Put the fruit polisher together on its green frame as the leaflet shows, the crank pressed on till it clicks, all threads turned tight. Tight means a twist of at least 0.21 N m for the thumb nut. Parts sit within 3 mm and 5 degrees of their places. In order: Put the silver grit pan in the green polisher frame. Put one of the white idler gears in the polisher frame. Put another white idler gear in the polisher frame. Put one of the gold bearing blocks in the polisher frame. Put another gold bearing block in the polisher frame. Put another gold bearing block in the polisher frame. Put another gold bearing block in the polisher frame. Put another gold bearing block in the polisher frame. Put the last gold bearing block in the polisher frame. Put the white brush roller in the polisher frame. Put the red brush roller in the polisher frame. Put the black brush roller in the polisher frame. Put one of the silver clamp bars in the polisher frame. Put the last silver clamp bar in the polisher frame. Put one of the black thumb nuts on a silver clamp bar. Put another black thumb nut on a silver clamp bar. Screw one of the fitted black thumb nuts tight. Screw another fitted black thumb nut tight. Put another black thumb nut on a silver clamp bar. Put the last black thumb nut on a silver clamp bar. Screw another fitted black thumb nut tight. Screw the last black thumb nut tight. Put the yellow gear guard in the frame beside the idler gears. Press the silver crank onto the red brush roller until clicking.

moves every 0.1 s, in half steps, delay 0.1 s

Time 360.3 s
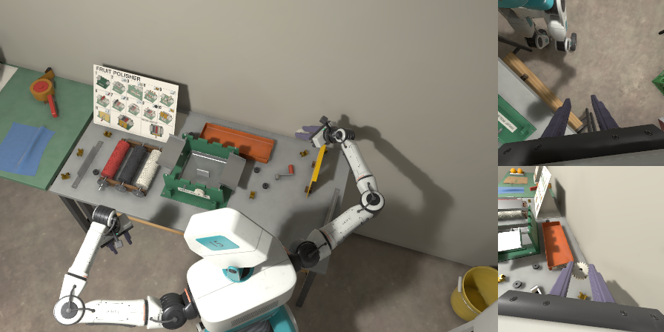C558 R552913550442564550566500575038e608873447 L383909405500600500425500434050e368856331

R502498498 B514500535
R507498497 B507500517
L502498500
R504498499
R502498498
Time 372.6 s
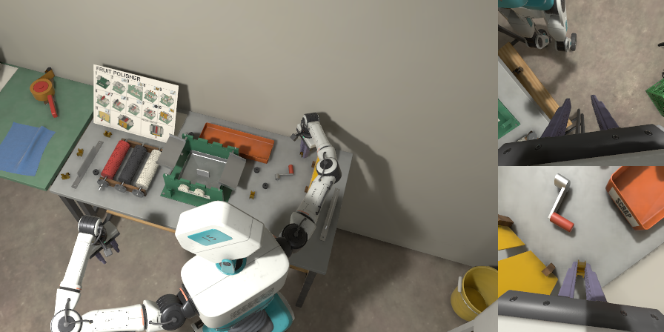C558 R572959545500600500459500591018e581875472 L377909399500600500431500427050e368856326

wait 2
R494470497
R485440493500502500500
R462428484500506500500
R440434472500510500500e514464488
R425444465498512500500e508468489
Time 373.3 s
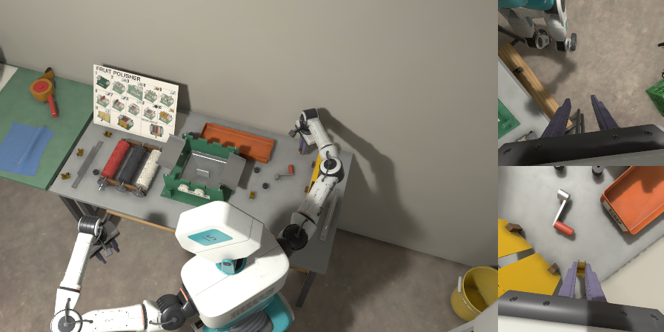C558 R568949543500600501461499592018e584871470 L377909399500600500431500427050e368856326

R417452462498514502500
R413460461498514502500
R410464459500514500500
R408466458500516500500
R410470459498516502500
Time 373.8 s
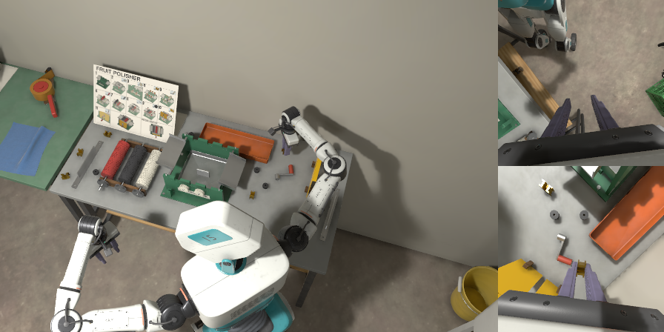C558 R545936533501600501473499596018e584865469 L377909399500600500431500427050e368856326

R409472461498516502500e470474511
R407474460500516502500e465472513
R408474458500514502500e464474512
R408474458500514502500
R408474458500516500500
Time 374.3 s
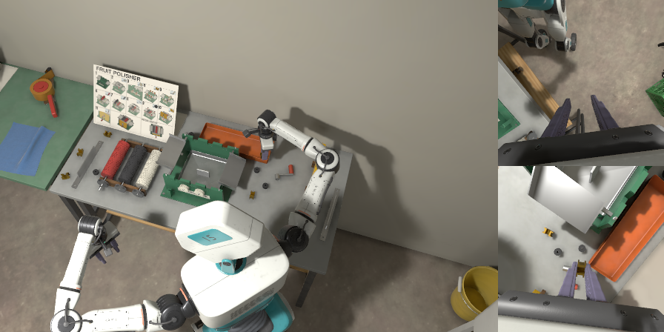C558 R520928522500600500488500599018e576858471 L377909399500600500431500427050e368856326

R408476458500516500500
R408476458500514502500
R408474458500514502500e438472508
R409474461500516502500e432470505
R407474460500516500500
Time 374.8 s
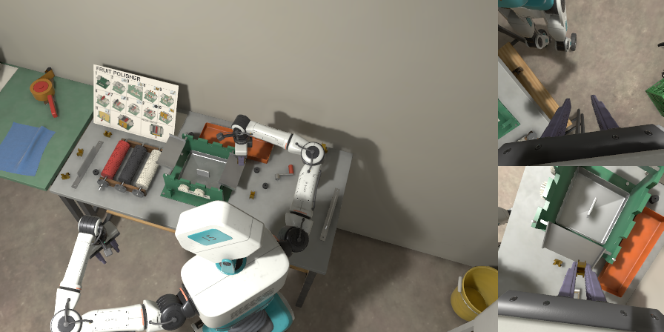C558 R495922510500600500502500600018e561851475 L377909399500600500431500427050e368856326

R408476458500514500500
R408480458500514502500
R408484458500516502500
R406488458500516502500
R408496458500514500500e419488485
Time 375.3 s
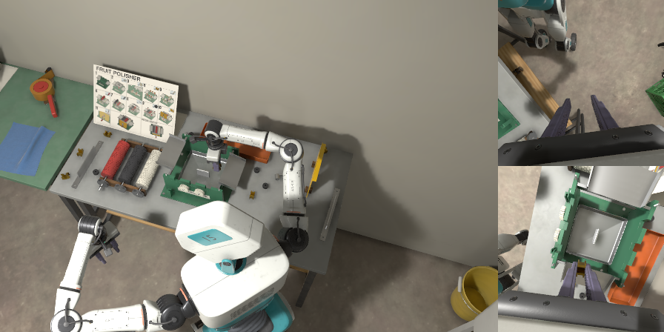C558 R470916499501600500517500599018e540846475 L377909399500600500431500427050e368856326

R413506461502514500500
R426520468502512502500
R443532474500510502500
R464538486500506502500
R483536493
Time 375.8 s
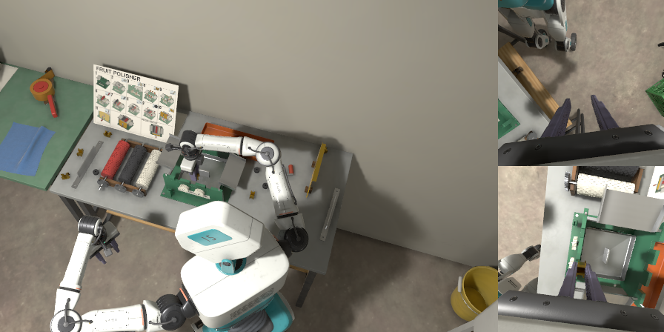C558 R447920488500600500530500595018e519848471 L377909399500600500431500427050e368856326

R494522499
R500508500
hold
hold
hold
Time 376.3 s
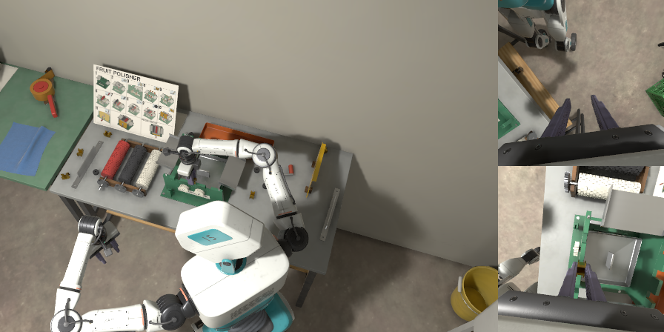C558 R446924488500600500530500595018e519849472 L377909399500600500431500427050e368856326

R500502500
R500508500
R500512498
R500512500
R500510500
R500510500
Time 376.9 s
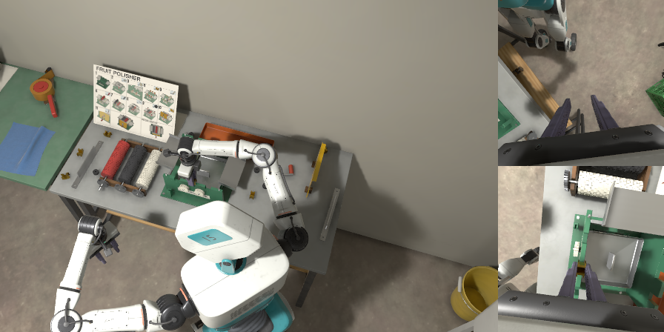C558 R446927488500600500530500595018e519850472 L377909399500600500431500427050e368856326

R500512500
R500512500
R500512500
R500510500
R500510500
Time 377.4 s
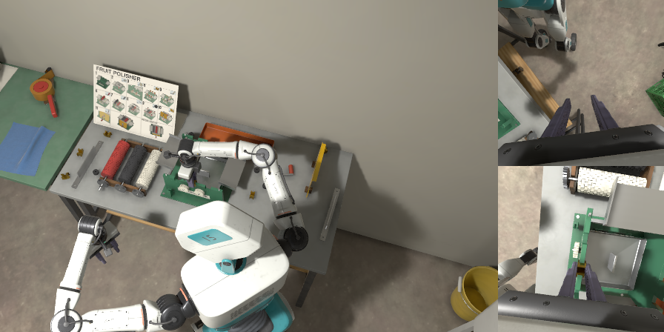C558 R446930488500600500530500595018e519851473 L377909399500600500431500427050e368856326

R500510500
R500510500
R500510500
R500508500
hold
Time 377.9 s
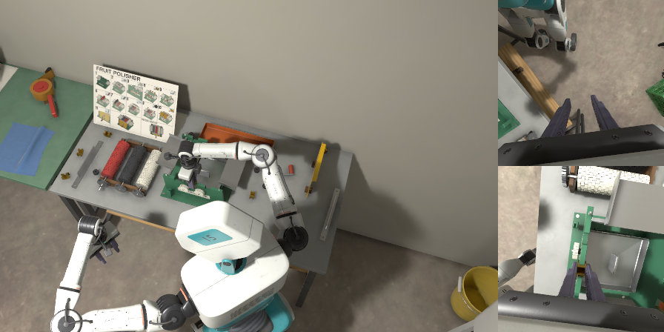C558 R446932488500600500530500595018e518852473 L377909399500600500431500427050e368856326

hold
R500504500500500500513
hold
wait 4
R500488498
R500458500
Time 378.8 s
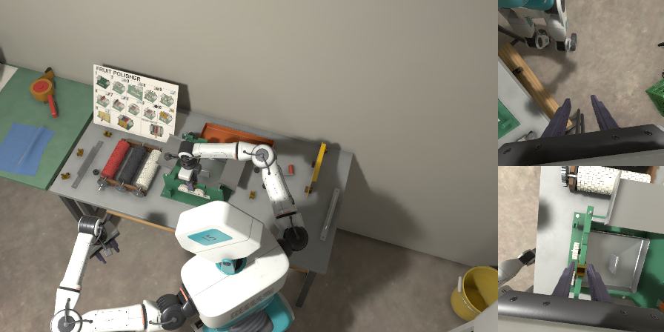C558 R446933488500600500530500595031e518853473 L377909399500600500431500427050e368856326

R512438504500500498500
R538442514501498494500
R564456527501494492500e538474500
R587472537500492488500e550480504
R599484539500490486500e558486507
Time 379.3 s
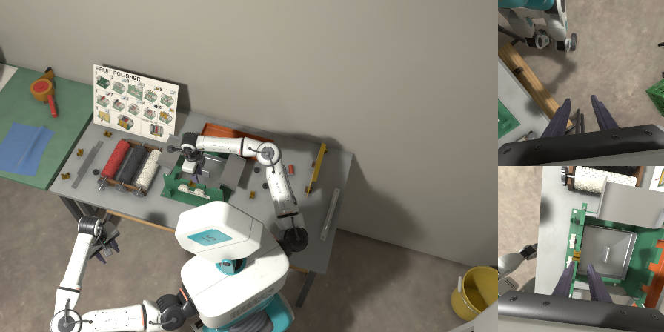C558 R453920491503600501528498596031e524847472 L377910399500600500431500427050e368856326

R603490539503490484500
R605492542503490484500
R603494541501490484500
R605494542501492484500
R605494542501492484500
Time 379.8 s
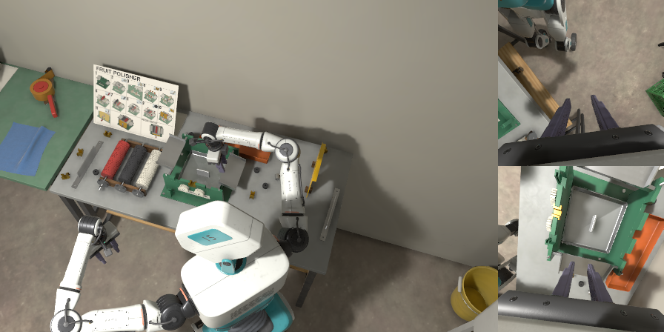C558 R481917502516599503518494598031e541845474 L377909399500600500431500427050e368856326

R603494541501490484500e549498496
R603496541501490484500e548498494
R603494541501492484500e548502494
R603494541499492484500e546506493
R603492541499490484500e544506493
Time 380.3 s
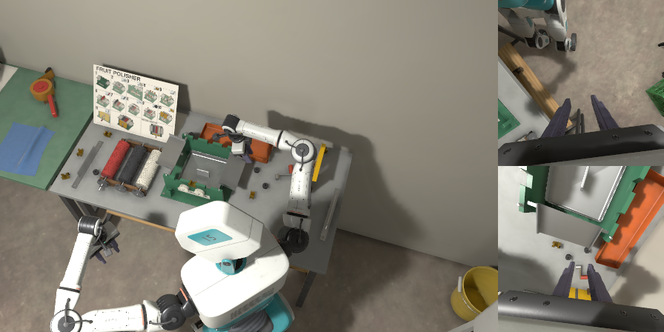C558 R513916515531595506507491599031e558845473 L377909399500600500431500427050e368856326

R603492541501490484500e542506493
R603492541501492484500e540508490
R603494541499492484500e536508492
R603494541499490484500
R603492541499490484500e537522494
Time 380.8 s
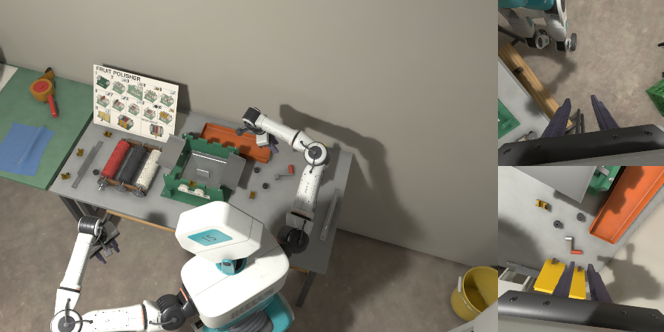C558 R538914525542590508498492600031e567847471 L377909399500600500431500427050e368856326

R603492539499492484500e535526496
R603494541499492484500
R601492541499492484500e527522496
R601492541499492484500e525524496
R601498541499492484500e523528498
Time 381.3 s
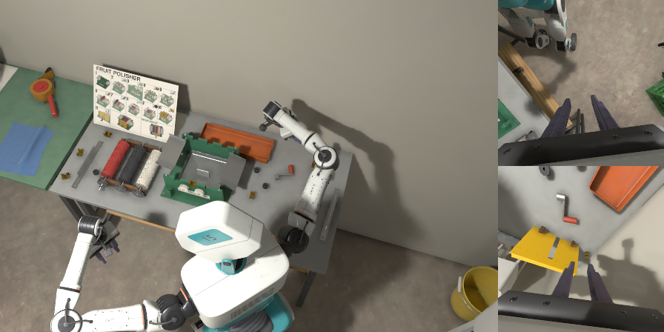C558 R566912536554584510489495599031e576853470 L377909399500600500431500427050e368856326

R599510541499492484500e521530497
R591528537498492486500e516534503
R576552533498494488500e512540504
R559574526500496490500e509548506
R538588516501496494500e507546507
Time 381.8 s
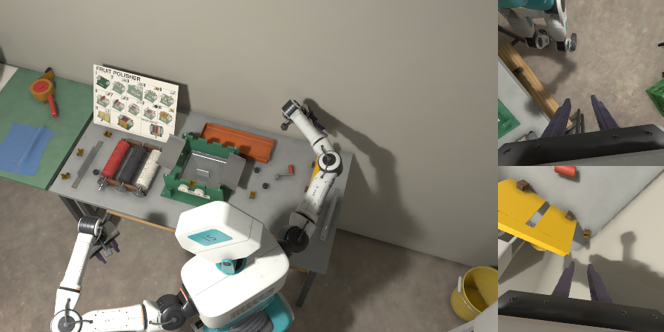C558 R592918546564576512482500598031e580862470 L377909399500600500431500427050e368856326

R519594509
R505586505
R500574502e497534506
R498558500500500500500
R500540500
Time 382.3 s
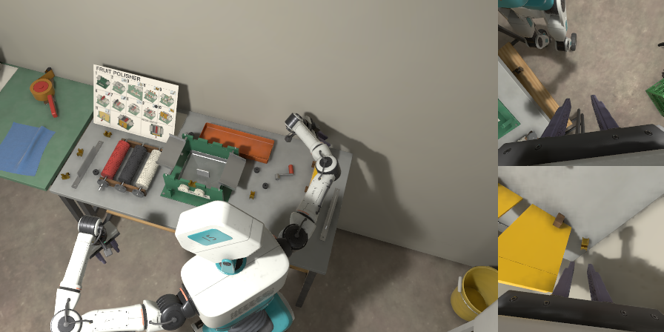C558 R597941549566574513481500598031e580873472 L377909399500600500431500427050e368856326

R498518500
hold
hold
hold
R498518502
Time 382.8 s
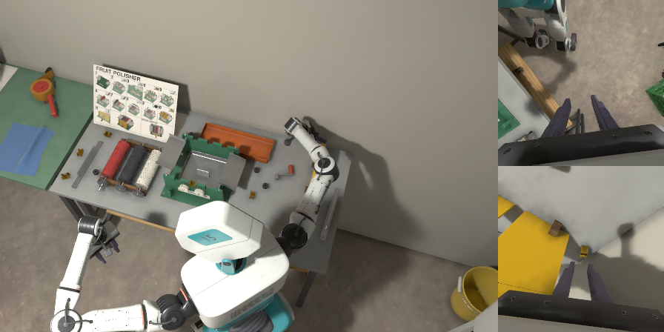C558 R597946549566574513481500598031e579875473 L377909399500600500431500427050e368856326

R497536506
R497542504
R498540502
R500532500
R500524500500500500469
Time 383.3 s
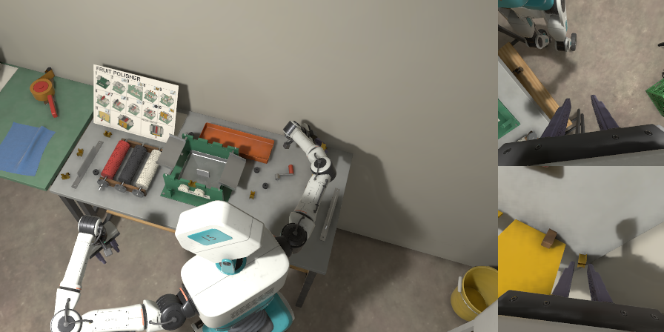C558 R597955550566574513481500598031e576879475 L377909399500600500431500427050e368856326

R500514500
hold
R500502500
hold
hold
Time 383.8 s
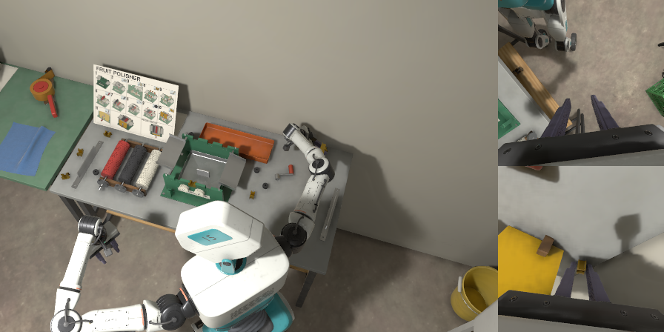C558 R597958550566574513481500598018e575880475 L377909399500600500431500427050e368856326

hold
hold
R500470500
R500436500
R500410500
R500400498
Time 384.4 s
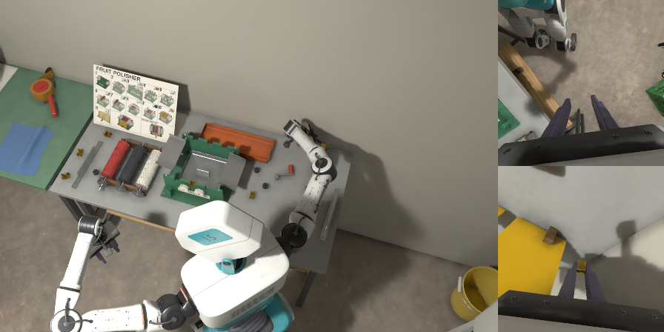C558 R597946550566574513481500598019e578875473 L377909399500600500431500427050e368856326

R496398497
R493400495498500502500
R482404485495498503500
R470412475495496507500
R452428460490492511500
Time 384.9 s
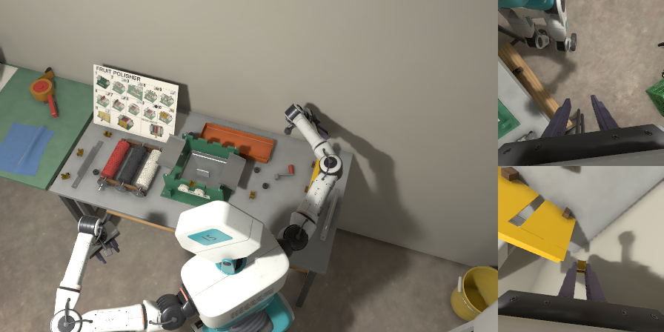C558 R594922547563576513479501598019e582868471 L377909399500600500431500427050e368856326

R437448449488488514500
R427470441485486516500e514482486
R419488436485486520500
R414496433484486522500
R414500431484484522500
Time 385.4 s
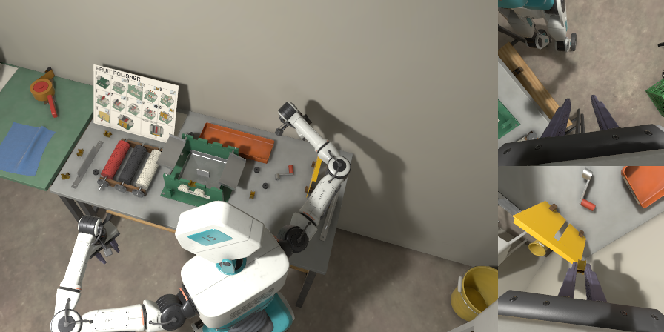C558 R575911532550586511466508594019e587863466 L377909399500600500431500427050e368856326

R414502431484482522500
R414502431486482522500
R412500431486482522500
R412500431486482522500
R412500433488482522500e500492498
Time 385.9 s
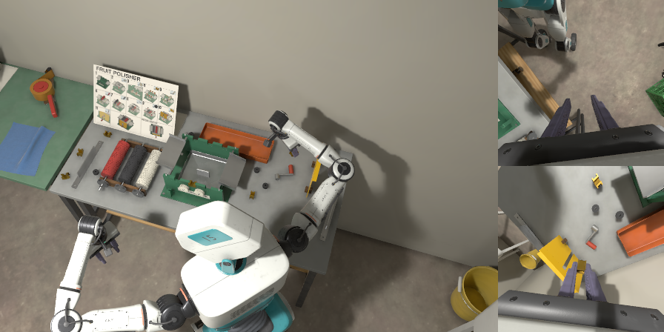C558 R550911512528596506447510584019e590864465 L377909399500600500431500427050e368856326

R412500433490482525500e500492498
R412500433490482525500e498494500
R416500433490482523500
R425500441492484521500
R435500451493486517500
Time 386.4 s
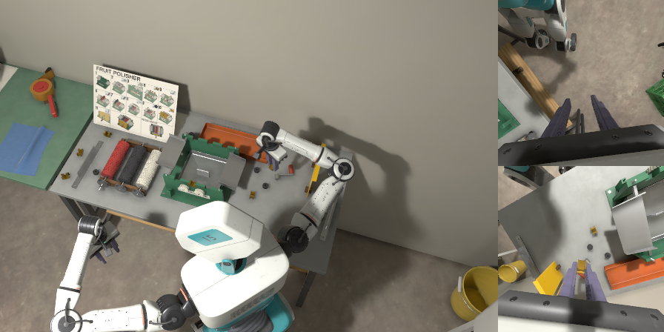C558 R528910494508600503432504573019e589862465 L377909399500600500431500427050e368856326

R448500461494490513500
R460500471496492512500
R479500482
hold
hold
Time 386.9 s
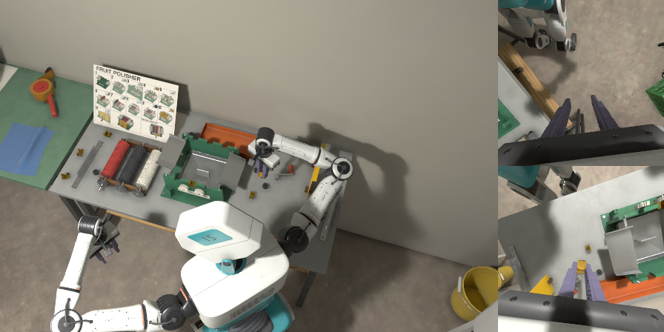C558 R519910488500600500427500569019e588862465 L377909399500600500431500427050e368856326

hold
B500500503
B500500511
B500500523
R498500500 L498500498 B500500536
R496500499 B500500547
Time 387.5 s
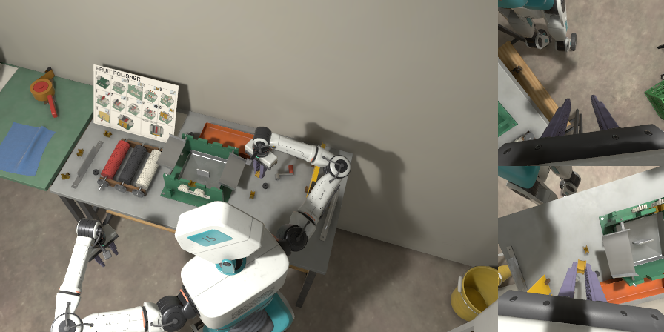C558 R515910488500600500425500566019e584862468 L375909395500600500434500425050e369856322

B500500556
R498498500500498500500 B500500564
L500500498 B500500570
B500500574
B500500575
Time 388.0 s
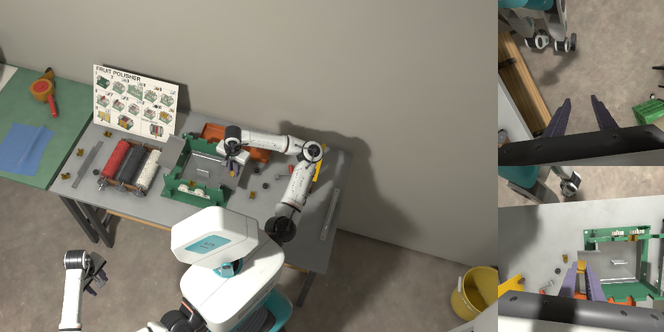C558 R486910489500600500412500547019e558862485 L371909367500600500452500412050e381856294

R500500500 B500500575
B500500573
B500500569
B500500563
B500500555
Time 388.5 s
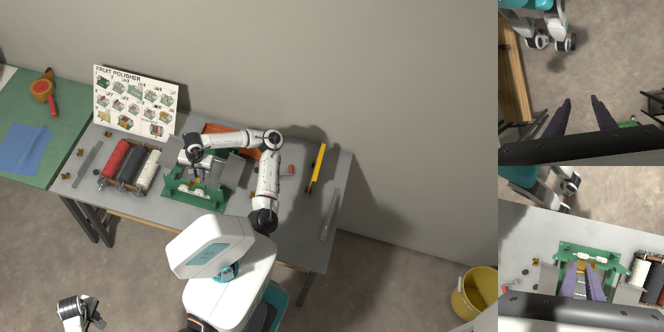C558 R451910480501600500402500521019e522862497 L375909331500600500478500402050e405856264

R502500500500500502500 B500500545
L500500502 B500500534
B500500522
B500500510
R502500502500502500500 L500500502 B505500502
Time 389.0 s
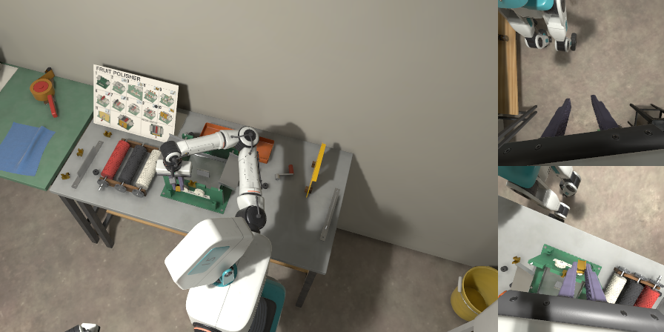C558 R434910471500600500400500505019e501862499 L381909312500600500494500400050e421856251

B517500499
B531500500
R494502501 B543500500
B552500500
B558500500
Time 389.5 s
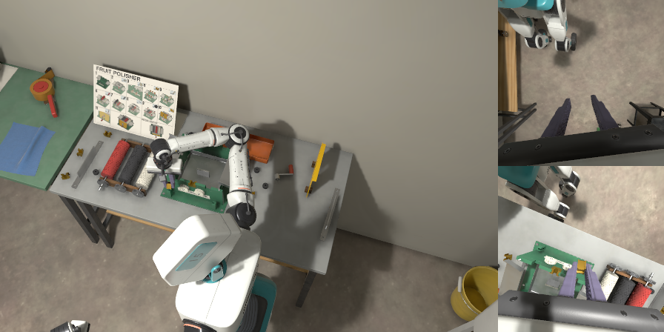C558 R422910475499600500400499506019e490862502 L370909316500600500494500400050e410856254

B561500500
B560500500
B555500500
B548500499
B538500499
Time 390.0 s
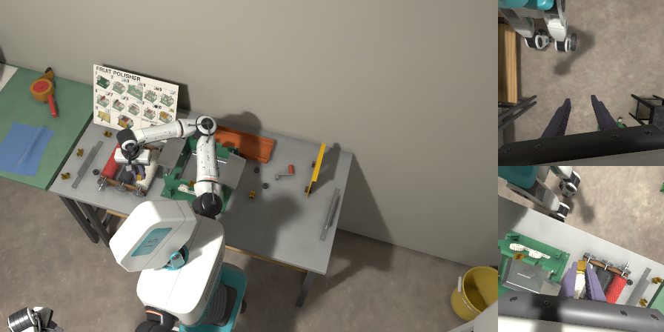C558 R391910485500600500400500506019e459862513 L339910326500600500494500400050e380856264

B526500500
B512500500
B503500498
B500500492
B501500484
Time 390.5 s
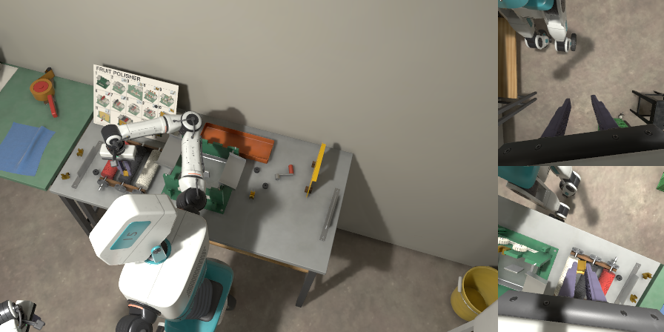C558 R381910489500600500400500506019e449862516 L327909331500600500493500400050e367856269

B503500477
L498500502 B504500470
R502500500 L500500502 B505500463
B506500456
B507500450
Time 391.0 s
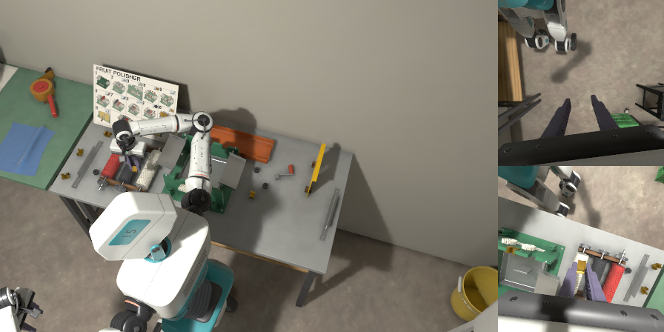C558 R390910495500600500401500516019e460862516 L322909342500600500484500401050e356856277

B508500444
B508499439
R502500500 L500500502 B509499434
B509499430
B509500426
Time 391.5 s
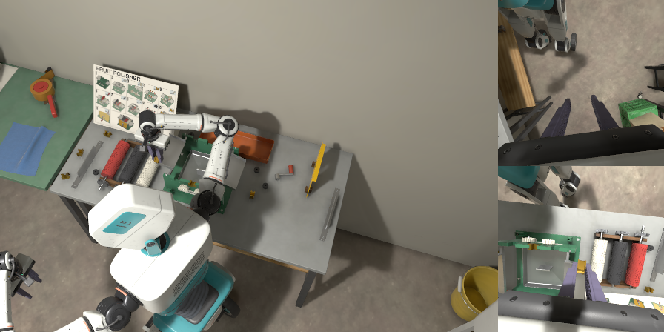C558 R416910508500600500408500540019e492862509 L312909376500600500460500408050e326856308

R500498500 B510500423
B510499421
B511499419
R502500500 B511499418
B511499417
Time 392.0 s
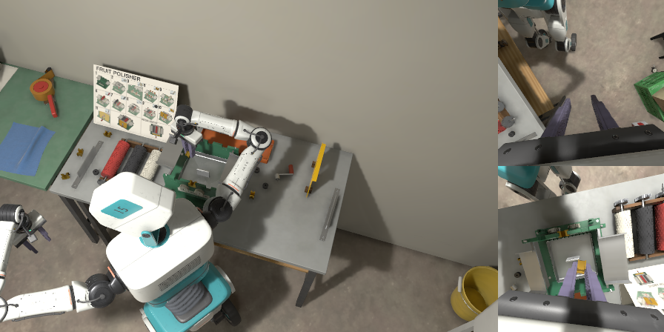C558 R447910513500600500422500563019e518862496 L312910414500600500437500422050e309856341

L500500500 B510499417
B510499418
B510499420
R500500500 B510500422
B510500425
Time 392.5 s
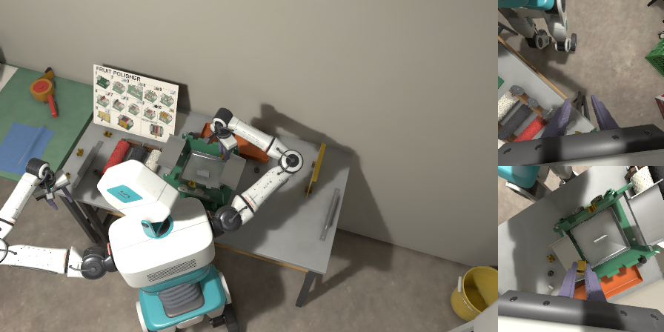C558 R483910508500600500445500584019e545863470 L324909457500600500416500445050e298856388

B509499429
B509499433
B508500437
B507500442
L498500500 B507500448
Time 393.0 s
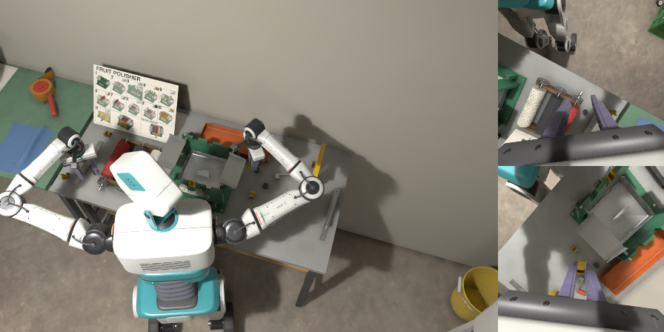C558 R512910496500600500469500595019e561863443 L344909488500600500405500470050e301856428

B506500454
R500500502 L498500500 B505500460
B504499467
R498498500 B504499474
B503500482
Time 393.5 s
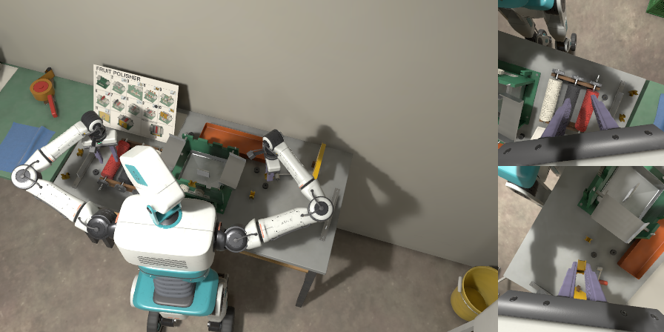C558 R527910484500600500486500599019e567862424 L361909505500600500401500486050e308856453

R498500502 B501500489
L496500497
L498500498
hold
hold
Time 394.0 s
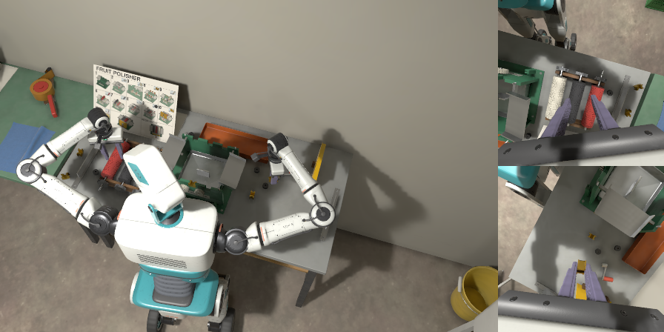C558 R530910481500600500490500599019e568862420 L365909508500600500401500490050e311856458

hold
R500498500500502500500
R495486503500508502500
R490474509501516504500
R488478514501524504500
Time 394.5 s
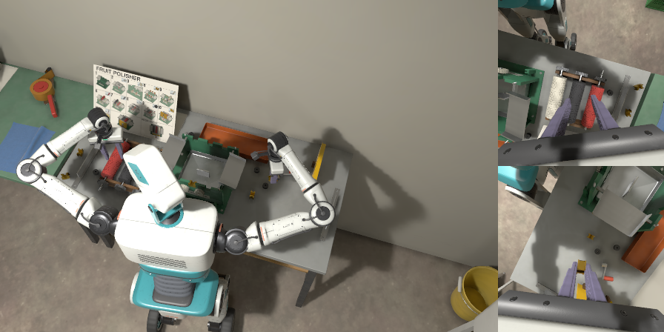C558 R529907482499600501496499600019e568861421 L365909508500600500401500490050e311856458

R483492517501532506500
R481500519501536508500
R483500519501536508500
R482500521501536508500
R481500519501536508500
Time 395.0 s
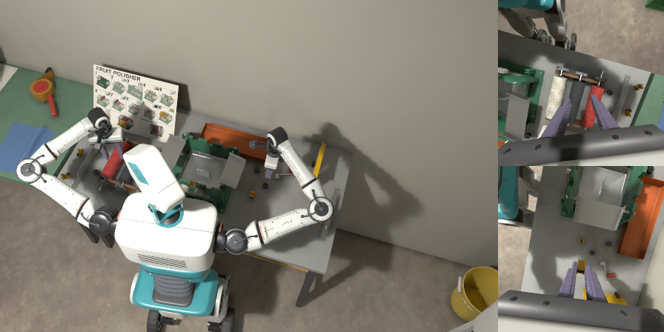C558 R525906487493600502525500597019e567860423 L365909508500600500401500490050e311856458

R481502519501536508500
R483504519501536508500
R483504519498536510500e495492507
R481502519496536510500
R481502519499536508500
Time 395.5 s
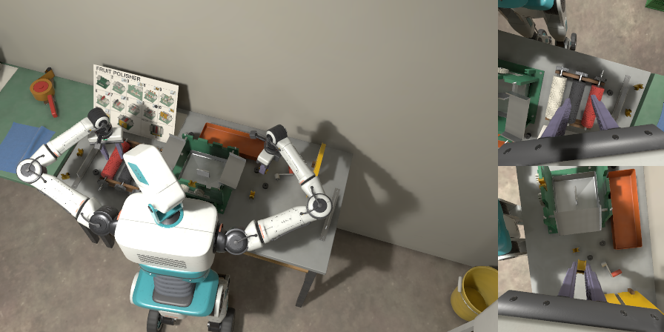C558 R519907493485599504559505580019e565859427 L365910508500600500401500490050e311856458

R483504519499536508500
R483504519496534510500
R481504519496534512500
R481504519494536509500
R481504519494536509500
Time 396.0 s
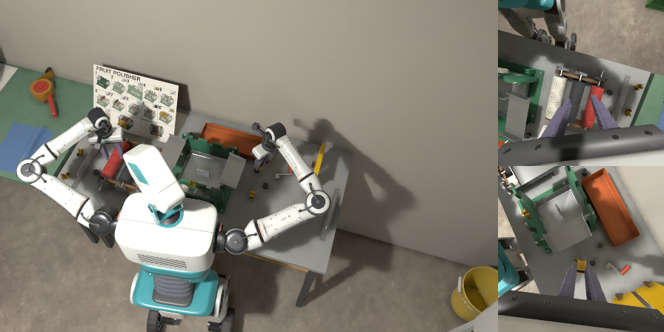C558 R515908498479598507580513559019e565859429 L365909508500600500401500490050e311856458

R483504519494534509500
R483504519494534509500
R481504519494534511500
R481504519494534511500e495492507
R483504519492536511500
